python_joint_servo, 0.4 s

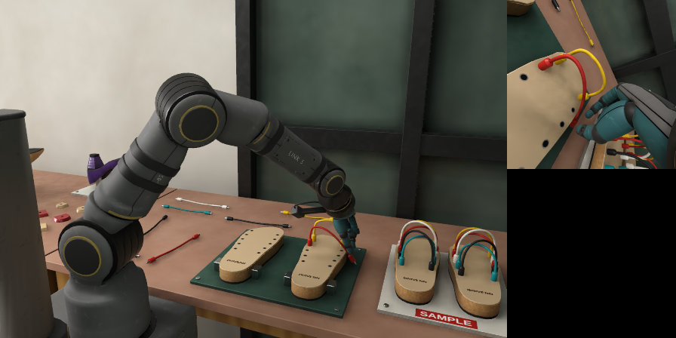R joints 81 30 42 103 -7 17 -48, 448 -334 54, 0 -29 -96, 100 -1 0, 7, tips 13 26 104, 13 54 106, 5 37 63. Torso joints 430. Base. Camera -409 -466 454, 89 38 -26, 39 -92 -1
arm.servo_j([1.410, 0.526, 0.738, 1.797, -0.128, 0.294, -0.836])
arm.gripper.move(0.007)
arm.move_thumb(0.013, 0.026, 0.104)
arm.move_index(0.013, 0.054, 0.106)
arm.move_middle(0.005, 0.037, 0.063)
torso.move(0.430)
base.move(0.000, 0.000, 0.000)

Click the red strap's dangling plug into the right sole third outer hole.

arm.servo_j([1.378, 0.530, 0.711, 1.838, -0.137, 0.240, -0.818])
arm.gripper.move(0.000)
arm.move_thumb(0.013, 0.033, 0.104)
arm.move_index(0.014, 0.045, 0.106)
